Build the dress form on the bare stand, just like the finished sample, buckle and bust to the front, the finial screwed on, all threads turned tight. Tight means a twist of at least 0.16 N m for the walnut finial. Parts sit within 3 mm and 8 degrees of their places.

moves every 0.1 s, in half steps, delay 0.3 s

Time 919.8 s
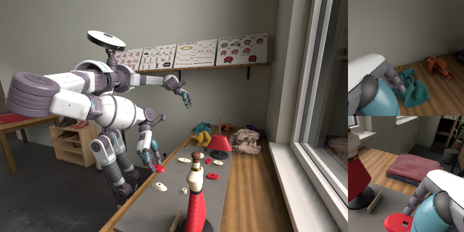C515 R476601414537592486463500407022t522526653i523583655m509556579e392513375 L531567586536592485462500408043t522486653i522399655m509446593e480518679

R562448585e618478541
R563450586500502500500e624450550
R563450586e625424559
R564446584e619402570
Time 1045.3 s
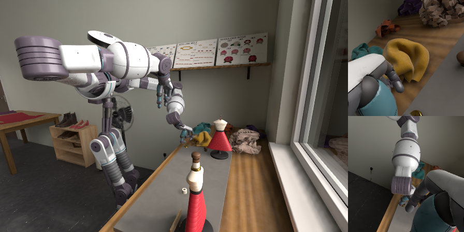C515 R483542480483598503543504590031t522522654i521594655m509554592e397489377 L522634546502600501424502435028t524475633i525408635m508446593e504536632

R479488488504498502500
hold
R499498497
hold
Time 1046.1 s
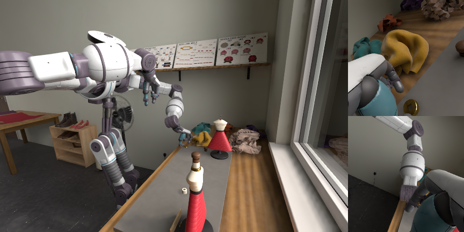C515 R465537474484598507543500590031t522522654i521594655m509554592e380497374 L519639545502600501427502432028t524475633i525408635m508446593e503540630

L499506493500502500500
L498514495
L498520499
L500522500
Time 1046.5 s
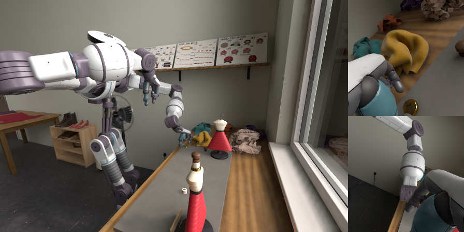C515 R465537474484598507543500590031t522522654i521594655m509554592e380497374 L519639544502600501427502432028t524475633i525408635m508446593e503540629

L502518501
L502512501e502500496
L500504500
hold
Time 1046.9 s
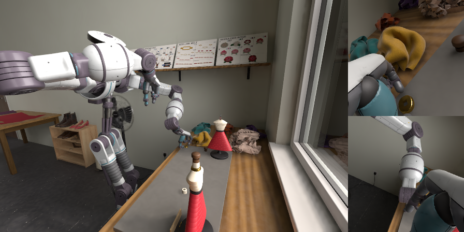C515 R465537474484598507543500590031t522522654i521594655m509554592e380497374 L518643544502600501426502433028t524475633i525408635m508446593e503542628

hold
L500506500
hold
L500508500
Lt501501501i500499501
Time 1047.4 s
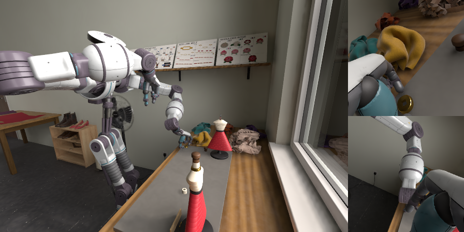C515 R465537474484598507543500590031t522522654i521594655m509554592e380497374 L519644544502600501426503433028t524475633i525408635m508446593e503542628

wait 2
Lt500497501i500503501
L500506500t500495501i500504501
Li500505500
Lt500495500
Li500505500
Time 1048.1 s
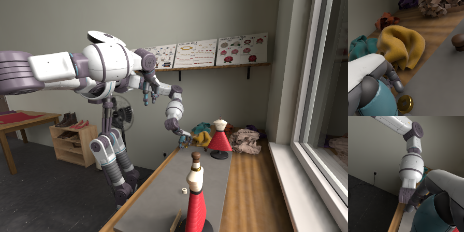C515 R465537474484598507543500590031t522522654i521594655m509554592e380497374 L519644544502600501426503433028t524475633i525408635m508446593e503542628

Li501505500
Lt501497500
Lt501497500i501505500
Lt500496500i500505500
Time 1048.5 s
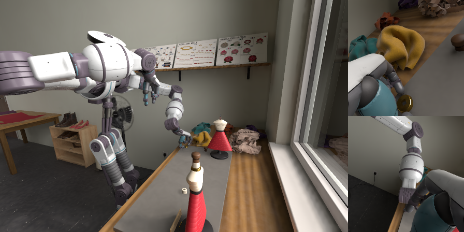C515 R465537474484598507543500590031t522522654i521594655m509554592e380497374 L518644543502600501426502433022t524472633i525413635m508446593e503542628

Lt500496500
Lt500496500i500504500
Lt500496500i500504500
Lt501500500i500500501
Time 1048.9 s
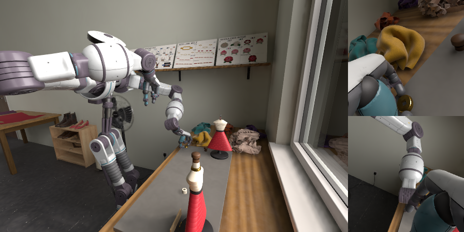C515 R465537474484598507543500590031t522522654i521594655m509554592e380497374 L518644543502600501426502433018t524470633i526418635m508446593e503542628

Lt501496499i501503499m500500498
Lt501492497i501507497m500501496
Lt501489497i501510496
Lt501490496m500500496
Lm500500496
Li502511495m500500496
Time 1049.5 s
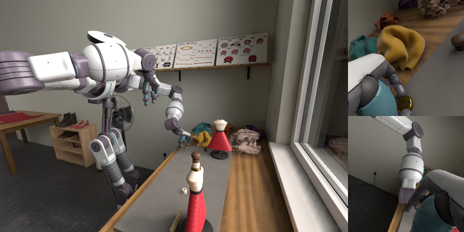C515 R465537474484598507543500590031t522522654i521594655m509554592e380497374 L518644543502600501426502433014t524467633i526420635m508446590e503542628

Lm500500496
hold
L501506503m500500496
hold
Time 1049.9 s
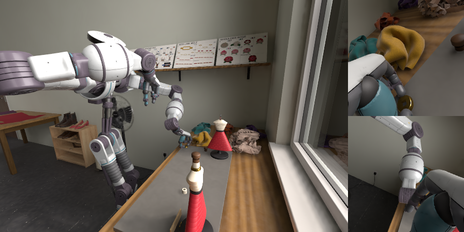C515 R465537474484598507543500590031t522522654i521594655m509554592e380497374 L518644543502600501426502433014t524467633i526420635m509446586e503542628

Lm500499497
hold
hold
L502494501m500499499
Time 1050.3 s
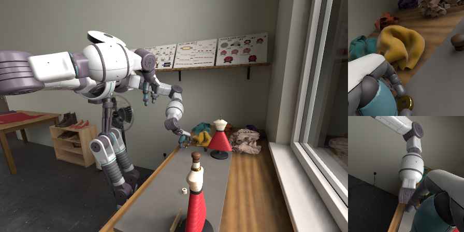C515 R465537474484598507543500590031t522522654i521594655m509554592e380497374 L518644543502600501426502433014t524467633i526420635m509446581e503542628

L502484501
L504470500500504500500t500492497i501509496
L505462498500506500500t500496498i501506498
L512448494500510500500t500497498i501505498m500500499e509458509
L520434490502516501500e512446508
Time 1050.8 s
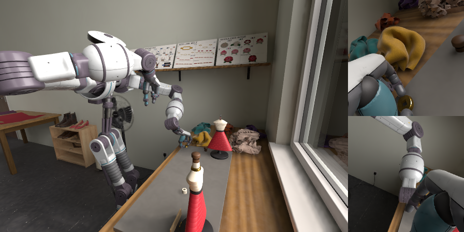C515 R466537474484598507543500590031t522522654i521594655m509554592e380497374 L519642544502600501426502433014t525467634i526420635m509444579e503542628

L533416482501522503500e512432512
L540410477499526502500e510430516
L545404475500530500500e509424518
L546406473500534500500e505426518
